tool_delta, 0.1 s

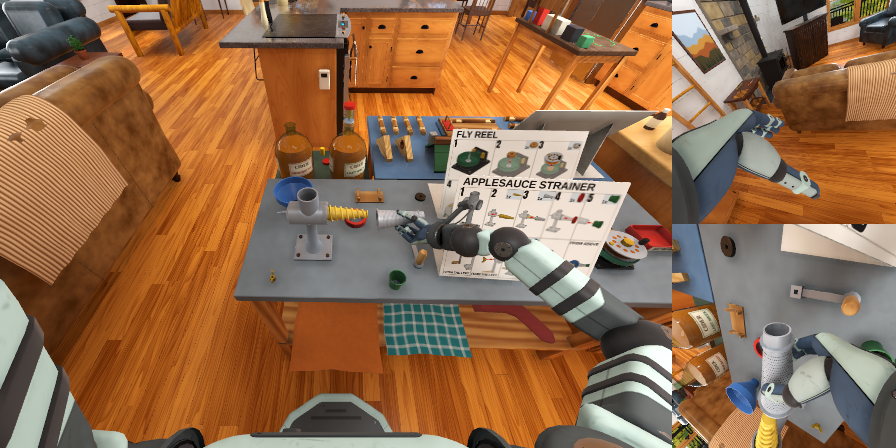R 176 525 460, -71 -1 71, 10 99 11, 35, tips 13 16 104, 20 62 105, 5 64 105, -8 36 47. L -445 108 275, -28 87 40, 82 0 57, 81, tips 13 10 103, 18 -89 104, 3 -89 105, -11 -90 102. Base. Head 0 50. Camera 679, 0 77 64, 100 0 0

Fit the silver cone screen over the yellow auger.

R498488505498505515485t503530490i498485496m500486496r500500500 L500500500 B500500500
